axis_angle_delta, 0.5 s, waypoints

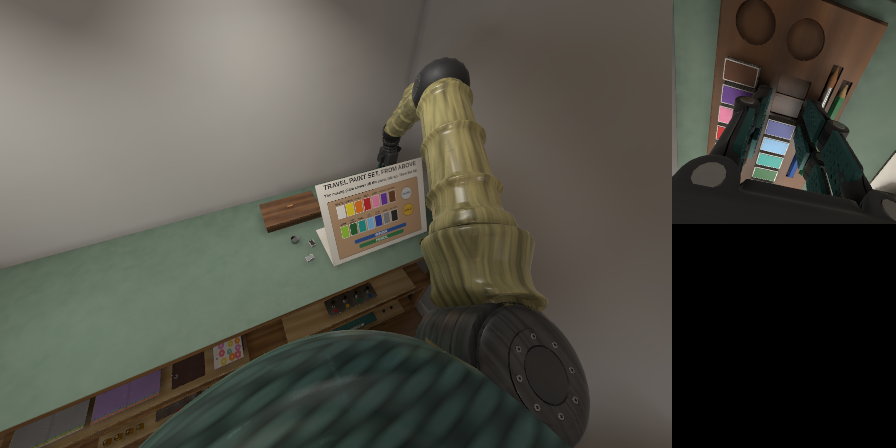R 776 -771 38, 0 0 -100, -99 17 0, 36. Base. Head -33 48. Camera 116 -45 726, 56 -37 -74, -55 -83 0

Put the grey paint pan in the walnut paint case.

position: 0.0 0.2 1.2; rotation: 0.96 0.11 -0.26 0.1; gripper: 4.4
base: 0.0 0.0 0.0
